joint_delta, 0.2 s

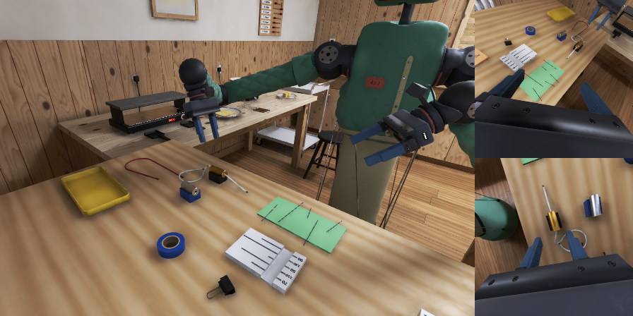R joints 28 66 -15 112 -90 95 -45, 674 -473 144, 11 36 -93, 97 -24 3, 48. L joints 40 25 -31 125 -116 80 -3, 683 -22 215, 31 -76 -57, -93 -38 0, 110. Torso joints 606. Camera 1294 -16 447, -78 -44 -44, -50 87 2

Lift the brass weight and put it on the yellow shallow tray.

R522473460482482522459500 L500499499500500500500500
